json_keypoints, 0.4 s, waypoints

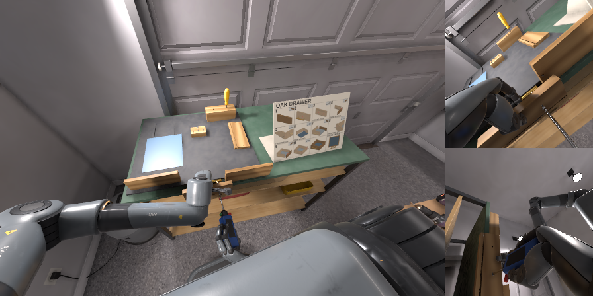R 257 -90 -5, 99 -14 7, 8 81 59, 36, tips 17 20 123, 26 71 125, 6 75 125, -14 67 121. L 427 -66 30, -1 -1 -100, -98 20 1, 11, tips 17 -33 123, 25 -62 124, 6 -61 125, -14 -60 121. Base. Camera 123 -26 635, 62 -22 -75, -33 -94 0
{"right": {"points": [138.6, -72.8, -13.2, 254.9, -112.8, -21.5, 259.2, -67.3, 11.7], "thumb": [17.2, 20.0, 123.3], "index": [25.7, 70.7, 124.6], "middle": [5.6, 75.2, 124.5], "ring": [-14.3, 66.7, 121.4]}, "left": {"points": [428.4, -65.3, 149.9, 411.6, -63.0, 30.1, 442.2, -69.3, 29.8], "thumb": [17.0, -33.4, 123.1], "index": [24.8, -61.5, 124.1], "middle": [5.6, -60.8, 124.6], "ring": [-13.7, -59.9, 120.8]}, "base": [0.0, 0.0, 0.000]}

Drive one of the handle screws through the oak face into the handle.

{"right": {"points": [143.4, -74.6, -10.9, 260.3, -108.6, -14.9, 263.4, -75.2, 10.0], "thumb": [23.1, 63.1, 106.2], "index": [23.7, 40.9, 112.6], "middle": [4.6, 55.6, 117.3], "ring": [-14.4, 65.7, 120.5]}, "left": {"points": [429.3, -65.1, 150.3, 417.8, -63.9, 30.4, 437.4, -67.9, 30.2], "thumb": [23.3, -75.4, 100.1], "index": [22.8, -35.6, 111.9], "middle": [5.6, -46.9, 117.8], "ring": [-14.8, -54.2, 119.3]}, "base": [0.1, 0.0, 0.000]}
